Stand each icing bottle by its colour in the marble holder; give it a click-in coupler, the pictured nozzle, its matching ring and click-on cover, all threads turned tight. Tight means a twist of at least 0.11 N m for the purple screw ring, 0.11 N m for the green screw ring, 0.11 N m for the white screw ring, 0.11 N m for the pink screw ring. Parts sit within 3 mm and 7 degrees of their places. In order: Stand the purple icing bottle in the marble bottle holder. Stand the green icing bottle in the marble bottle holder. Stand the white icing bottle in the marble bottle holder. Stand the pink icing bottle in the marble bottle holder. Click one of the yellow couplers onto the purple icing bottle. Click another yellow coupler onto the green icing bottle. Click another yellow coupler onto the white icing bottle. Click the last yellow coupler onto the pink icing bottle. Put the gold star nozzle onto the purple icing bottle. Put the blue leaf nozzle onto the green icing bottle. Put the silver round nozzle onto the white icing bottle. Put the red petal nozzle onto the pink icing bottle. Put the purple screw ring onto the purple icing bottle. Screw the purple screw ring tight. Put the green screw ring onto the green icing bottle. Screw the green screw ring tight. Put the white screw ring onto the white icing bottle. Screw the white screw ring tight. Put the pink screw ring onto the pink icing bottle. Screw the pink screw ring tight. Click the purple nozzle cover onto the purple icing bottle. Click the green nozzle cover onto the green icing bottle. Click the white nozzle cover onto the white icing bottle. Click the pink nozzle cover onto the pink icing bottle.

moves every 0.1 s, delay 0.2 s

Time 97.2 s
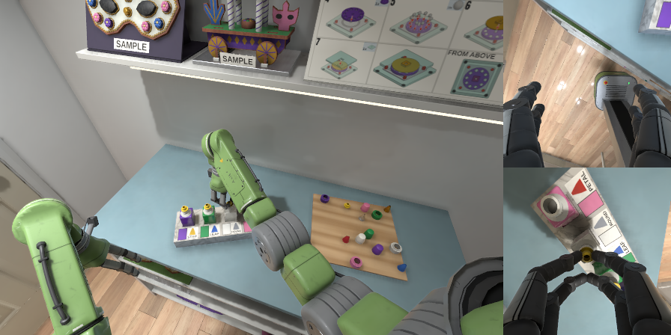C545 R474659363500600498458498409011t519487646i518514646m482505644r482493644e514608300 L401653298500600500598500519126t518574647i518426647m482426647r482574647e442618239 E490545

R502513497
R502507498
R502502498
R502497498
R502494498
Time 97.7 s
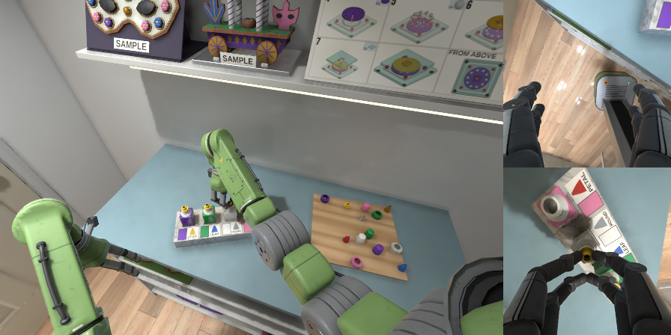C545 R475659362500600497458497409011t519487646i518514646m482505644r482493644e514607299 L401653298500600500598500519126t518574647i518426647m482426647r482574647e442618238 E490545

R501491498
hold
hold
hold
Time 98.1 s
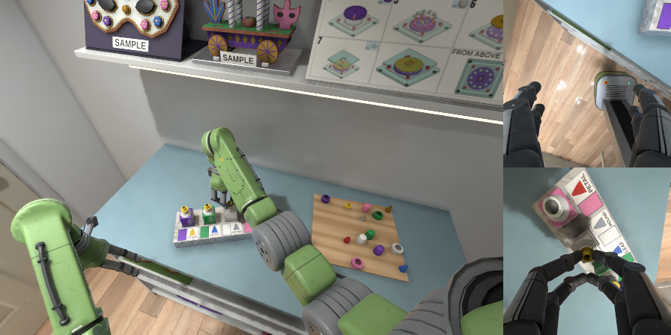C545 R475657361500600497458497409010t519487646i518514647m482505644r482493644e515606297 L401653297500600500598500519126t518574647i518426647m482426647r482574647e442617237 E490545

hold
R501503500
R502506500
R502504499
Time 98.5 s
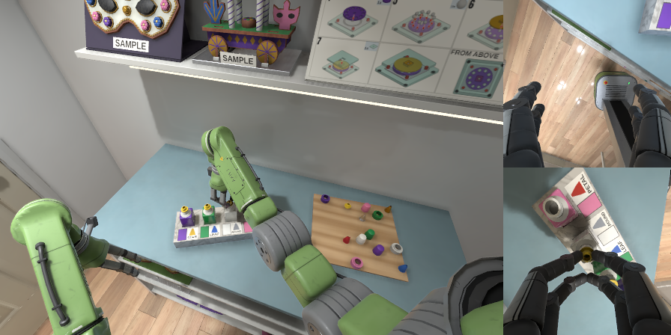C545 R475657361499600497458497409010t519487646i518514647m482505644r482493644e515606298 L401653297500600500598500519126t518574647i518426647m482426647r482574647e442617237 E490545

hold
R501499498
hold
R501500499t500507498i500488496m500495498r500505498
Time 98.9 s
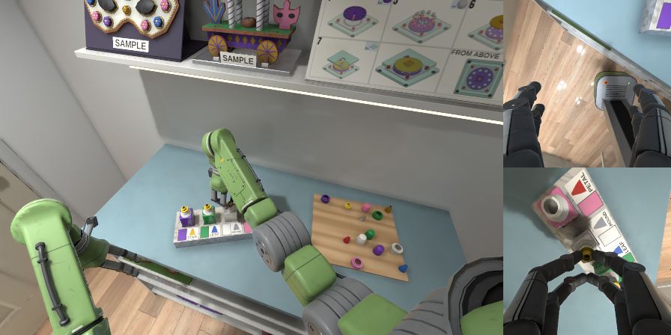C545 R475659361499600497458497409010t519487646i518514647m482505644r482493644e515607297 L401653297500600500598500519126t518574647i518426647m482426647r482574647e442617237 E490545

Rt500502499i500496498m500498499r500502499
Rt500499500i500501500m500501500r500499500
Rt500499500i500502500m500501500r500499500
Rt500498500i500502500m500502500r500498500
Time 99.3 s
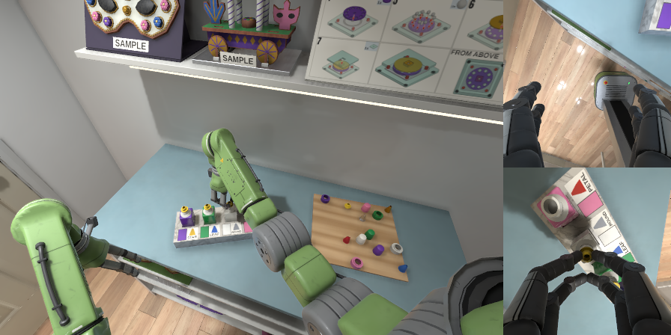C545 R475659361499600497458497409012t519486646i518514647m482506645r482492644e515607298 L401653297500600500598500519126t518574647i518426647m482426647r482574647e442617237 E490545

Rt500498500i500503500m500502500r500498500
Rt500494500i500506500m500508501r500493501
Rt500491500i500506500m500512501r500490501
Rt500491500m500512502r500490502
Rt500497500r500493501
R502497499t500501500m500505501r500495501
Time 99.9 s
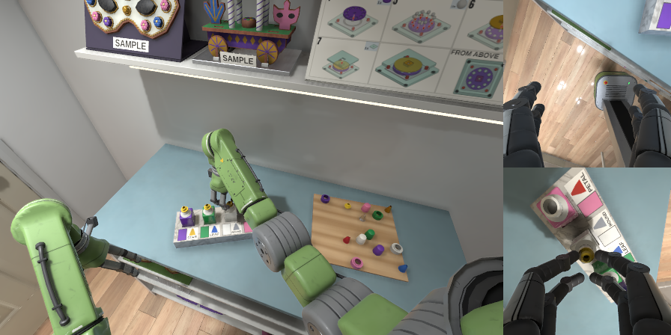C545 R475659361499600497458497409024t519480646i518520647m482513645r482486645e515607298 L401653297500600500598500519126t518574647i518426647m482426647r482574647e442617237 E490545

R504489498501501500500
R509481497
R522480496501503500500
R536484495502506500500
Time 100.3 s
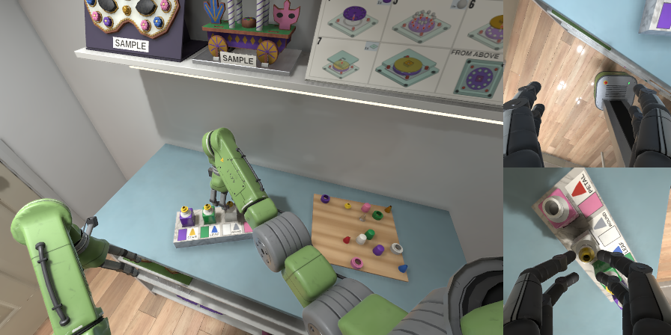C545 R476657361499600497457497410028t519478646i518522647m482521647r482479646e515607297 L401653297500600500598500519126t518574647i518426647m482426647r482574647e442617237 E490545

R548494495502509500500
R554502496501510499500
R556508499500510499500
R556509502499510500500
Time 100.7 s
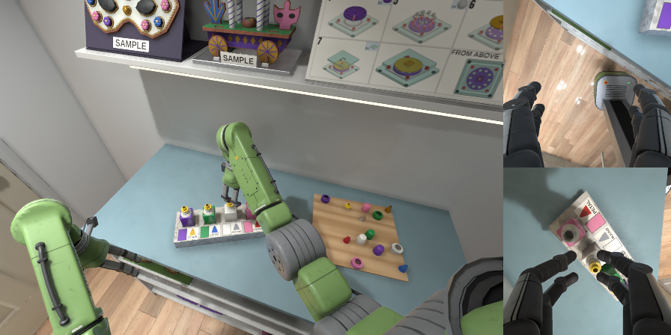C545 R489651360499600500450500413028t519478646i518522647m482522647r482478646e523608293 L401653297500600500598500519126t518574647i518426647m482426647r482574647e442617237 E490545

R555511505499511500500
R554513507500511499500
R554513508500511499500
R553513509500511499500
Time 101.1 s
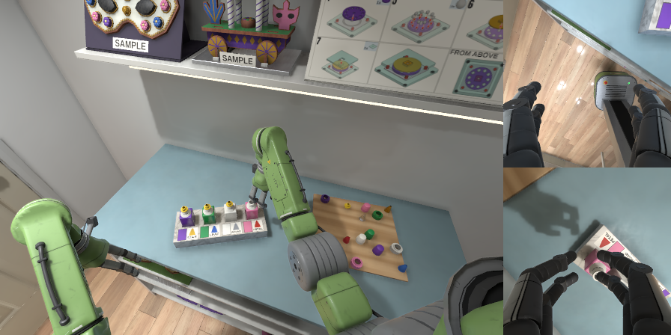C545 R512655361499600500437499422028t519478646i518522647m482522647r482478646e534613290 L401653297500600500598500519126t518574647i518426647m482426647r482574647e442617238 E490545

R553513511500511499500
R552514512500511500500
R552513513500511500500
R552513513501511499500
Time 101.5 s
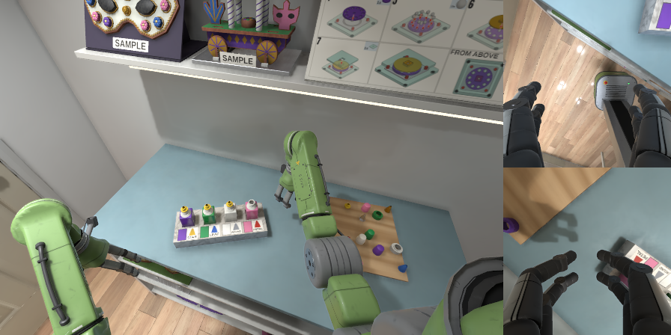C545 R535661366500600500425500434028t519478646i518522647m482522647r482478646e542616291 L401653297500600500598500519126t518574647i518426647m482426647r482574647e442617237 E490545

R552513513501511499500
R551512513501511499500
R551512513501510499500
R551513513501510500500
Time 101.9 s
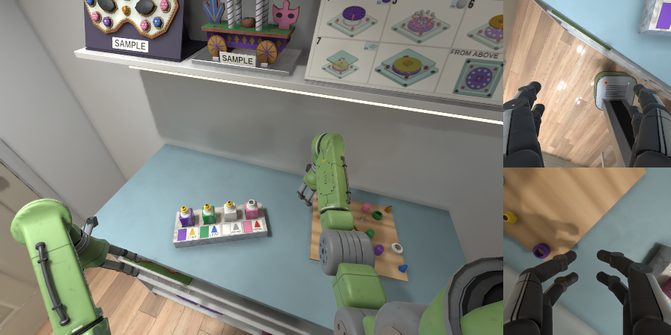C545 R558667372499600500415499447028t519478646i518522647m482522647r482478646e551617296 L401653297500600500598500519126t518574647i518426647m482426647r482574647e442617237 E490545

R550512513501510500500
R548511511501509499500
R542510509501508499500
R535509506501507499500
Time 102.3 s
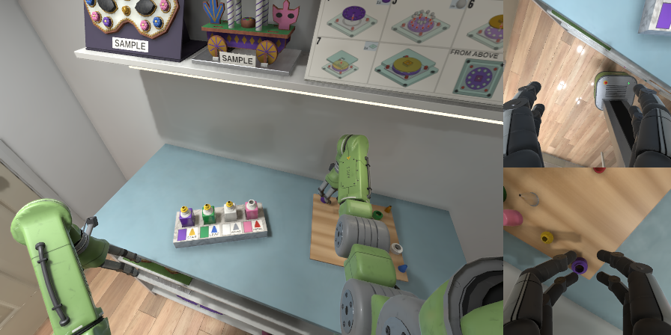C545 R579673379499600500408499460028t519478646i518522647m482522647r482478646e561614304 L401652297500600500598500519126t518574647i518426647m482426647r482574647e442617237 E490545

R525506504501505499500
R516504502
R508502501500501500500
hold
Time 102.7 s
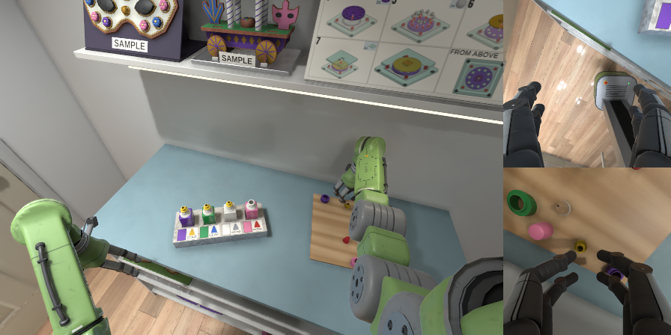C545 R595677382500600500405500470028t519478646i518522647m482522647r482478646e569609309 L401652297500600500598500519126t518574647i518426647m482426647r482574647e441617237 E490545

hold
hold
R499498498
R499500498
